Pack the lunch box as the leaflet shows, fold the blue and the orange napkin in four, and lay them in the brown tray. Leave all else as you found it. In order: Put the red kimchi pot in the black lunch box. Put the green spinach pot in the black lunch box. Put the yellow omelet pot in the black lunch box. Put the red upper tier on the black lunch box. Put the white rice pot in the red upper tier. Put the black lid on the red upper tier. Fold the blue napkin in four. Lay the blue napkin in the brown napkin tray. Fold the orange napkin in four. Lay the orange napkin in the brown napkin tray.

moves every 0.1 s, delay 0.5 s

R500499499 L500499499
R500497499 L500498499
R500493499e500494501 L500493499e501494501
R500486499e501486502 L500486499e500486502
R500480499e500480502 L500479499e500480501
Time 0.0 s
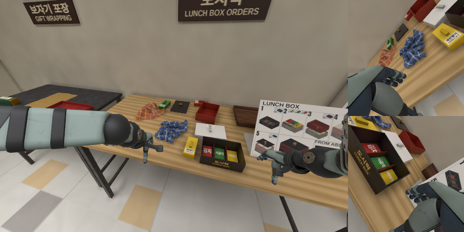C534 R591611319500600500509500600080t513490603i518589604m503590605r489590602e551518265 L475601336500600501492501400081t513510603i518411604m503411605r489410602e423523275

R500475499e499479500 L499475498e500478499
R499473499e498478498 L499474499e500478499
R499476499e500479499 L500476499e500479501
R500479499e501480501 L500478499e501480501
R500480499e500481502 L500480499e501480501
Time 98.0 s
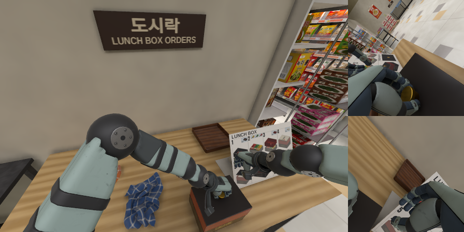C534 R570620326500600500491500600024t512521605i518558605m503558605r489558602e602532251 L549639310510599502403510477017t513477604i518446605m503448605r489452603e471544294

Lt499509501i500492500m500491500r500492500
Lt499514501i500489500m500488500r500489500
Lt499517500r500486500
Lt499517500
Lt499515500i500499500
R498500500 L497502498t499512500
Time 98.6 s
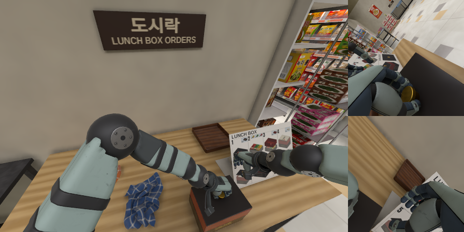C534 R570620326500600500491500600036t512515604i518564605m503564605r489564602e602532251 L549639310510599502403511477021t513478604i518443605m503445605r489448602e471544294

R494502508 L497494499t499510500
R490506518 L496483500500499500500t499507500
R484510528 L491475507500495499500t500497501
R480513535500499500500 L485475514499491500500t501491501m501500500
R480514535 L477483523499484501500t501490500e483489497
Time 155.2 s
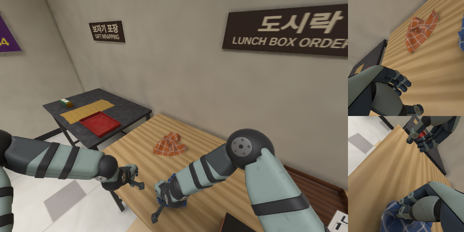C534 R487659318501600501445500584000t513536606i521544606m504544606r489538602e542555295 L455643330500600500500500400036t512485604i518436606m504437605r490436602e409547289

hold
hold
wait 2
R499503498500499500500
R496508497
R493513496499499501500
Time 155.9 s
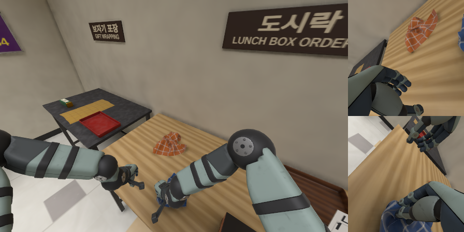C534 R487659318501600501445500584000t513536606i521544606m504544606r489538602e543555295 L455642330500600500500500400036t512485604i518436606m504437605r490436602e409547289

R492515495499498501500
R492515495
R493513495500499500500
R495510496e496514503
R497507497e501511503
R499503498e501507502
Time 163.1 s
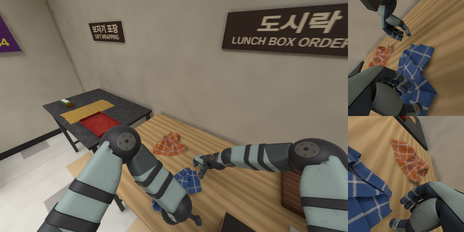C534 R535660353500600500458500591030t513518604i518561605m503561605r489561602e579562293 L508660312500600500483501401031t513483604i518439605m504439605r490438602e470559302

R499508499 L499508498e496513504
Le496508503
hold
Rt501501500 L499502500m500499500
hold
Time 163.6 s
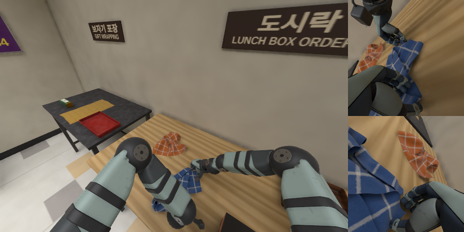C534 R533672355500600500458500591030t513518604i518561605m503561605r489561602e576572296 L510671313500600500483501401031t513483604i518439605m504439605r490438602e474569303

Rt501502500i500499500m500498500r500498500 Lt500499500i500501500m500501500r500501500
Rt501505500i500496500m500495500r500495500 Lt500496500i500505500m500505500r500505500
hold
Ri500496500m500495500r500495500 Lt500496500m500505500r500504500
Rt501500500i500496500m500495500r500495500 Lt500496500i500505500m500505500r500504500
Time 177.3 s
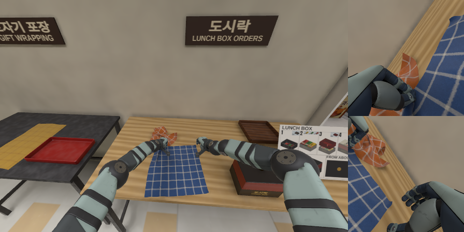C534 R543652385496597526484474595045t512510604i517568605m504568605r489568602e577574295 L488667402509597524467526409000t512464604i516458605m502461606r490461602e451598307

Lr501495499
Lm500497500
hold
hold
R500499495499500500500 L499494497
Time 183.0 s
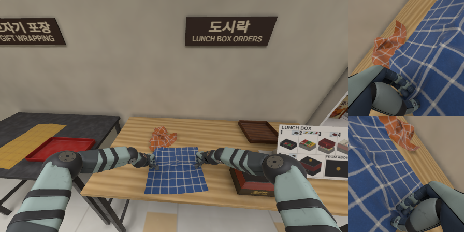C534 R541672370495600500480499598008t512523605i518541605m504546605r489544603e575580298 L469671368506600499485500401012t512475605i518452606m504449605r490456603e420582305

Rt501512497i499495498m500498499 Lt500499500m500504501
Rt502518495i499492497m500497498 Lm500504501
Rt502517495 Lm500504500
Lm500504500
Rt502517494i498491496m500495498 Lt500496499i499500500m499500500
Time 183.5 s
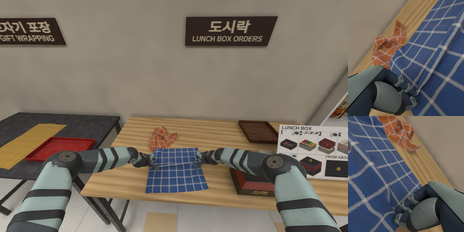C534 R541672370495600500480499598000t512527605i518539605m504540605r489538603e575580298 L469671368506600499485500401001t513471605i518458605m504456605r490461603e420582305

Lt501490497i499502499m500501499
Lt501485495i499506498m500502498
R501504498 L499504498t502482494i499508497m501504498
R501500498 L499500498
R501495498 L499495498
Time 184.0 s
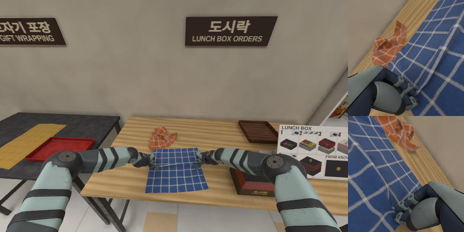C534 R540672370495600500480499598000t513528605i518539605m503541605r489538603e575580298 L469671368506600499485500401000t513472605i518458605m503461605r490461603e420582305

R501486499 L500486499m500504498
R500477498 L500477499
R500470498 L501470498
R500466498 L501467498
R500465499e504481496 L501465500
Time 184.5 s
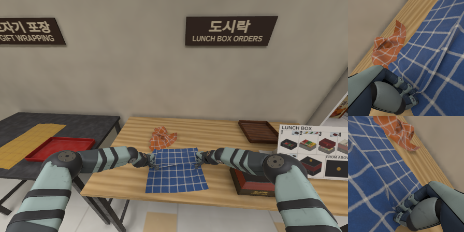C534 R540671369495600499480499598000t512529605i517540605m502540605r489538603e575579297 L469670367505600498485499401000t513470605i518458605m504460605r490461603e420581304

R499465499m501497498e503482496 L500464500
R500466501e500482496 L500465502
R499465503e497483497 L500466505500501500500
R499467506499501500500e494486498 L500467510
R499468510499502500500e490489500 L499468514500501500500
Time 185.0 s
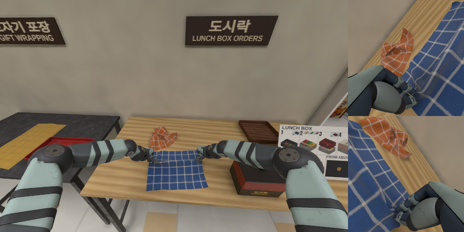C534 R540656369495600500480499598000t512529605i517540605m503539605r489538603e578568295 L469655367505600499485500401000t513470605i518458605m503460605r490461603e418572302

R499469512e488491501 L499470516500502500500
R499470513500501500500e487492501 L499470517
R499470512501502499500e486493502 L499470517500501500500
R499471511 L500471516500502500500
R499476509500501500500 L499477512
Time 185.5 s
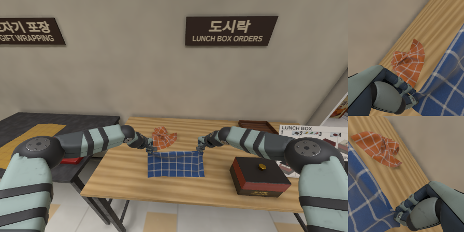C534 R540638373495600499482500598000t512529605i517540605m503539605r489538603e577559293 L469637372505600499484499401000t513470605i518458605m503460605r490461603e418563301

R499484506 L499484508
R499492502 L499492504
hold
hold
hold
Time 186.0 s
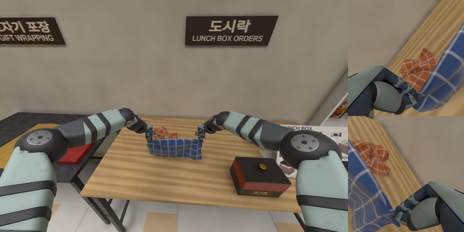C534 R539623379495600499484500599000t512529604i517540605m503539605r489538603e571554292 L468622381506600498481499402000t513470605i518458605m503460605r490461603e424557301

hold
R501499499
R502499499 L501499498
hold
hold
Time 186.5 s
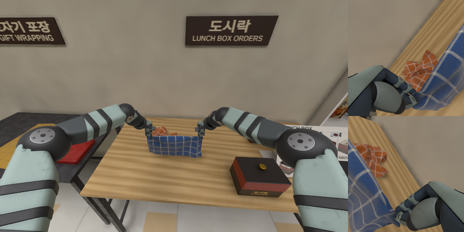C534 R539621380495600499484500599000t512529604i517540605m503539605r489538603e570553292 L468620382505600498481499402000t513470605i518458605m503460605r490461603e425556301

hold
L500500498
hold
hold
hold
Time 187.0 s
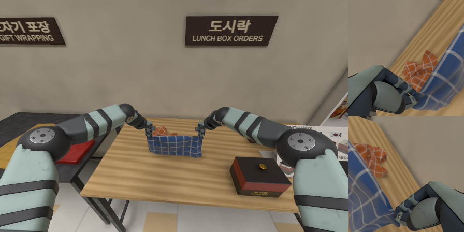C534 R540621380495600499484500599000t512529604i517540605m503539605r489538603e570553292 L468620382505600498481499402000t513470605i518458605m503460605r490461603e425556301

hold
hold
R500505497504500500500 L500504498504501501500
R500510496508499500500 L500510497508502501500
R500516495512497500500 L500516495512503501500e480515497
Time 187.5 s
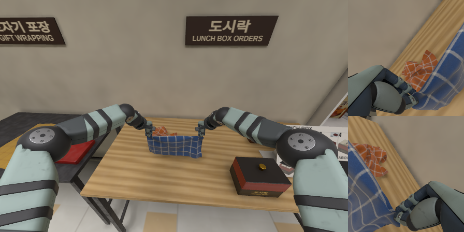C534 R540621380495600499484500599000t512529604i517540605m503539605r489538603e570553292 L468620382505600498481499402000t513470605i518458605m503460605r490461603e425556301

R500520494516496499500 L500520493516504500500
R500523493517497499500 L500522492518504500500
R500524492516497500500 L500523491517504500500
R500523488513497500500 L500523487513503500500
R501524482510498500500 L500523483510502500500
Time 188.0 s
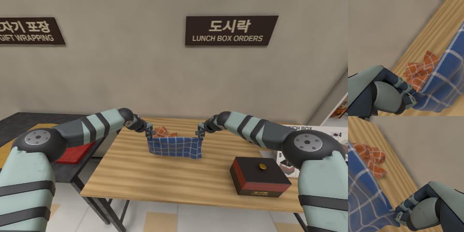C534 R539625380495599510482489598000t512530604i517540605m503539605r489538603e575555291 L468625381504600509478510403000t513470605i518458605m503460605r490461603e419559300

R500522476 L500522477
R501523472 L500522472
R500522471499500500500e510512498 L499522470499500500500
R500524470498500500500e509512498 L500524469498500500500
R500525469497500500500 L500524469497500500500
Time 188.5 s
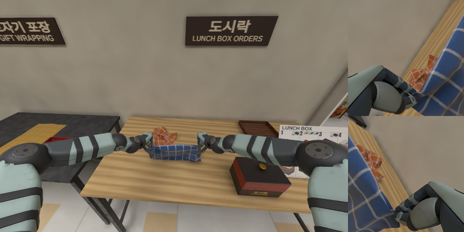C534 R539638375496594535477465591000t512530604i517540605m503539605r489538603e585561290 L468637377506594535472535411000t513470605i518458605m503459605r490462603e409569297

R500525469496500500500 L500525469496501500500
R500524471495500500500 L500524470495501500500
R500523473494500500500 L500523472494500500500e497512499
R501522476492500500500 L500521476492500501500
R500520479490500500500 L500519479490500501500
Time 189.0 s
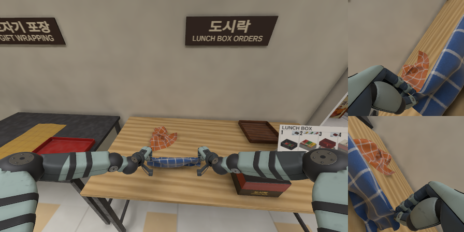C534 R539651360496594534477466591000t512530604i517540605m503539605r489538603e590566289 L468650362506594533472534410000t513470605i518458605m503459605r490462603e404574295

R500518481489500500500 L500517481489500500500
R500516482490499500500 L500516482490500500500
R500513486492500500500 L500513485492500500500
R500510489494500500500 L500510489494500500500
L500505494
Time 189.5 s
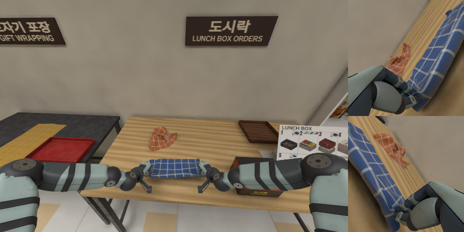C534 R539664346496598521477478595000t512530604i517540605m503539605r489538603e590570289 L467662348505598521472521406000t513470605i518458605m503459605r490462603e403578294

R500501497499500500500 L500501498499500500500
L500499499
hold
hold
hold
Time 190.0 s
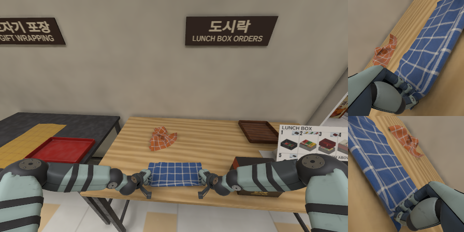C534 R538670339495600508476491597000t512530604i517540605m503539605r489538603e590571290 L467669341505600508472509404000t513470605i518458605m503459605r490462603e404579295

R500499500
L500499500
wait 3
Rt502513496i500494497m501499499r500503500 L501500498t501487495i499506497m500502498r499498500
R500500498t501501499i501506501m500510501r499512501 L501500497t500499498i500494500m500491500r499490501
R500500496t501488500i500518502m500523502r499525502 L500499496t500512500i500484501m500481501r499479501
R500500495t500482500i500522501m500525501r500524500 L499499496t500518500i500479500m501478501r500476500
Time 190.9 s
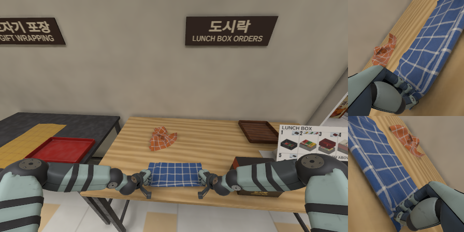C534 R538670339495600508477491597000t512530604i517540605m503539605r489538603e589571290 L467669341505600508472509404000t513470605i518458605m503459605r490462603e404579295

R500499495i499518500m500516500 L500499495i500482500m501485500
R500499495i500511499m500507499r501507498 L500499495m500491499r501490499
R500499495 L500499495
R500499495e504502498 L500499495m500498500
R500499495 L500500495
R500500494 L500500495
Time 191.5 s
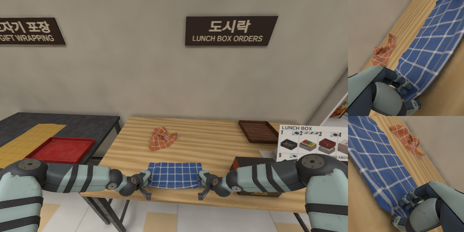C534 R538670338495600508477491597033t512516604i518560606m503563606r489563603e590571290 L467669339505600508472509404033t513484604i517438606m503438606r489438603e403579295

R500500495 L500500494
R500500495 L499499495
R500499495 L499499495
R500498495 L500498495
R500494495 L500495495
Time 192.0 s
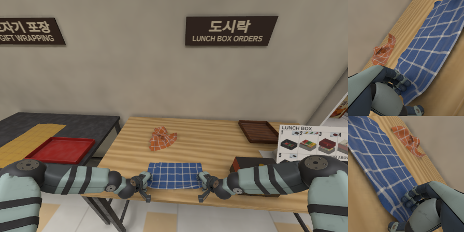C534 R538670336495600508477491597040t512513604i518565605m503565606r489566602e591572289 L467669337505600508472509404040t513487604i518434606m503434605r490434603e402579294

R500489496 L500489496
R500481498 L500481497
R500476498500499500500 L500475499e497487497
R495474500500496500500 L502474498500497500500e501486499
R488477502499492500500 L504477498499492500500e509487505
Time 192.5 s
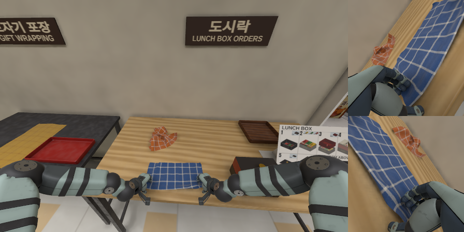C534 R538670333495600508477491597040t512513604i518565605m503565606r489566602e592571289 L467668335505600508472509404040t513487604i518434606m504434605r490434603e401579293

R478484506498486500500 L506484496499487499500e521486514
R469490510498480500500 L507490495499482498500e532486520
R464494511498476500500 L508494495498478498500e543488524
R461494511497474500500 L510495495498476498500
R460494510497474500500 L510495494499476498500e559485521
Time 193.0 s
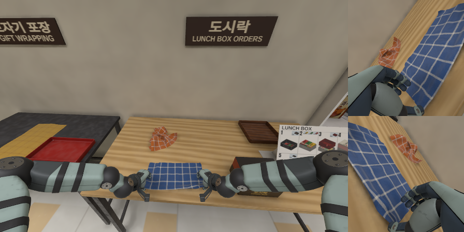C534 R535658334495600507471492595040t512513604i518565605m503565606r489566602e592563287 L467657334505600507477508403040t513487604i518434606m504434605r490434603e402572293

R460495510498474500500 L510494493499476499500e561480515
R461495511498474500500 L509494493499476499500e560477507
R460495511497474500500 L509495493499476498500e554479501
R460495510497474499500 L508496494498476498500e548482496
R462495509498476500500 L508496494498477498500e541484494
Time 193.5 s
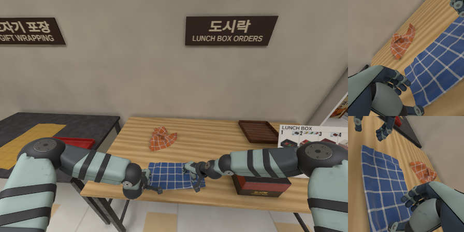C534 R516654340494600499433496574040t512513604i518565605m503565606r489566602e581561292 L471653331507600507516506401040t513487604i518434606m504434605r490434603e425564303

R470496507499481500500 L507497494499482498500e531488493
R479497505499486500500 L505497495499487499500e522491494
R489498501499492500500 L503498497500493499500e511495497
L501499499500498500500
R500500499
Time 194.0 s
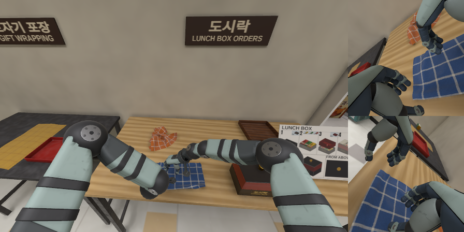C534 R495652346496600492406500535040t512513604i518565605m503565606r489566602e561567298 L476651328507599507556502417040t513487604i518434606m504434605r490434603e452553303

hold
hold
B502495504
B504486512
B507476521
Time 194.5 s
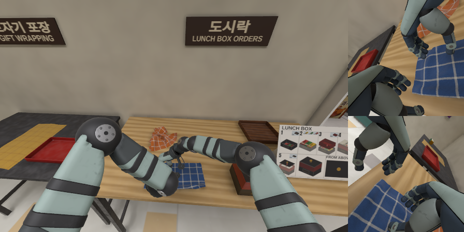C534 R489652348498599490402500521040t512513604i518565605m503565606r489566602e553570300 L477651328507599507566500425040t513487604i518434606m504434605r490434603e458551301

B510466529
B514458536
B516451543
B518445548
B520440552
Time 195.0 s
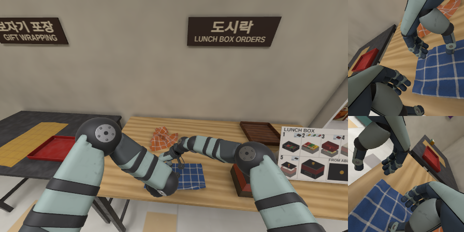C534 R490652348498599490402500522040t512513604i518565605m503565606r489566602e555570300 L478651328508599507566500425040t513487604i518434606m504434605r490434603e460551302

B521438554
L501499499 B521436556
B522436556
B521438554
B520441552
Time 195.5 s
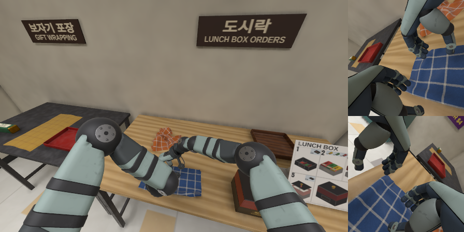C534 R489652348498599490402500522040t512513604i518565605m503565606r489566602e554570300 L478651328508599507566500425040t513487604i518434606m504434605r490434603e459551302

B518445548
B516451543
B513459536
B511467529
B508476521
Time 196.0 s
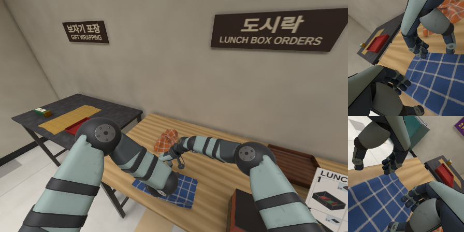C534 R489652348497599490402500522040t512513604i518565605m503565606r489566602e552570300 L477651328507599507566501425040t513487604i518434606m504434605r490434603e457551301

B504486512
hold
hold
hold
hold
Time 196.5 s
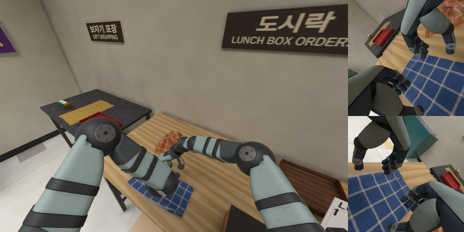C534 R489652348497599490402500522040t512513604i518565605m503565606r489566602e552570299 L477651327507599507566501425040t513487604i518434606m504434605r490434603e457551301

hold
hold
hold
hold
hold
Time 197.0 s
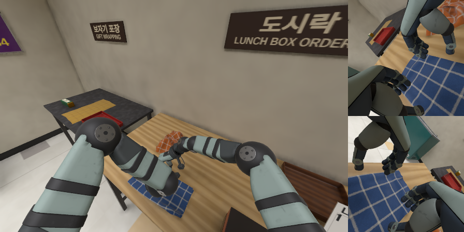C534 R489652348498599490402500522040t512513604i518565605m503565606r489566602e554570300 L478650328508599507566500425040t513487604i518434606m504434605r490434603e459551302

hold
R501511499500501500500t500498500i500502500m500502500r500502500 L498511498t500502501i500498500m500498500r500498500e505506502
R501523499i500503500m500503500r500503500 L496523497500501500500e511511503
R501533499500501500500 L494533497500502500500t500502500i500498500m500498500e512521506
R501537500500502500500 L493537497e507529509
